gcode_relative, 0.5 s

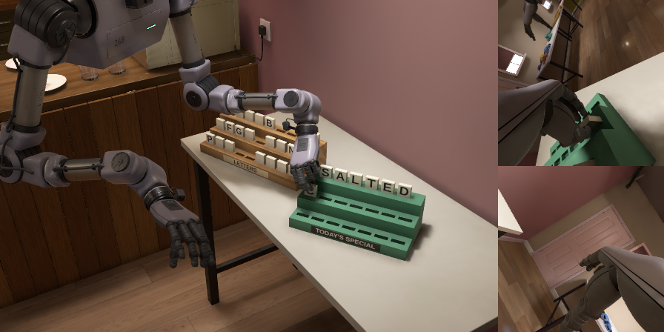R 422 -327 214, 38 -48 -79, 86 -13 49, 96, tips 15 -12 123, 26 105 124, 5 106 125, -16 106 122, -40 102 103. L 465 199 108, 35 6 -93, -1 100 6, 17, tips 15 -31 124, 22 -63 125, 5 -63 125, -11 -41 65, -27 -38 59. Base. Camera 975 -1012 965, -43 74 -52, 87 48 -4

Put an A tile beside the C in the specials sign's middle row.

T2 G91 G1 X-68.7 Y52.9 Z63.0 A-5.0 B8.1 C28.6 S17.5
